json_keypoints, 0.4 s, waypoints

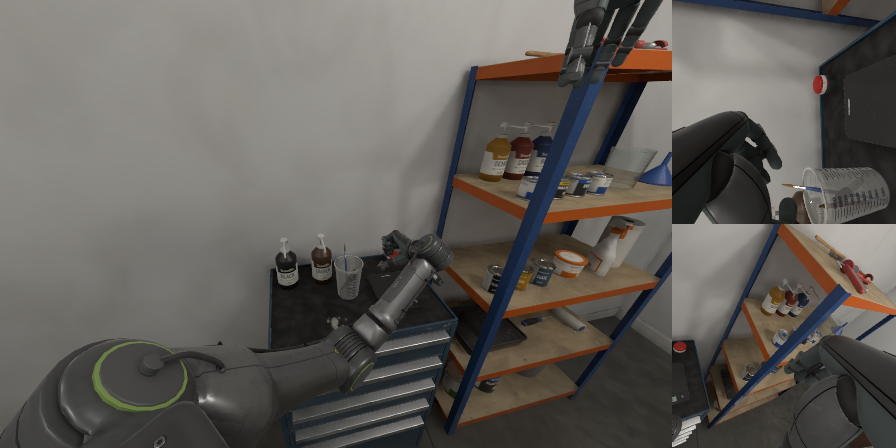R 708 45 763, 0 0 -100, 100 0 0, 114, tips 18 -13 147, 25 124 148, 5 125 149, -15 125 145, -33 123 122. L 777 371 236, -15 75 -64, -96 -25 -7, 22, tips 20 -28 128, 20 -84 130, 7 -52 88, -11 -48 79, -25 -46 71. Camera 131 58 731, 70 55 -45, 62 -79 0
{"right": {"points": [708.1, 45.4, 883.0, 640.7, 45.2, 763.2, 774.9, 45.1, 762.8], "thumb": [17.7, -12.6, 147.0], "index": [25.1, 124.1, 148.4], "middle": [4.7, 124.6, 149.1], "ring": [-14.9, 125.1, 144.7], "little": [-33.4, 122.9, 122.4]}, "left": {"points": [795.0, 280.8, 313.3, 756.8, 365.7, 234.6, 797.4, 376.4, 237.8], "thumb": [19.8, -28.2, 128.1], "index": [19.7, -84.1, 129.7], "middle": [7.2, -51.9, 88.1], "ring": [-11.5, -47.9, 78.7], "little": [-25.5, -46.1, 70.8]}}

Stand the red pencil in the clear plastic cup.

{"done": true}
